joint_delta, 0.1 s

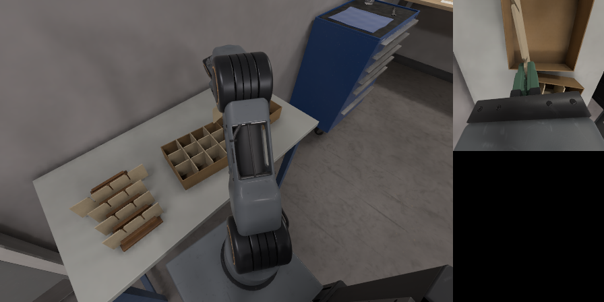R joints 26 35 86 -20 47 60, 544 -284 162, 10 -33 -94, -96 -28 -1, 2. Torso joints 527. Base. Camera 0 123 698, 49 -36 -79, -59 -81 0

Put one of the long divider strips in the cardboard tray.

R540557419517515448498 B500500500
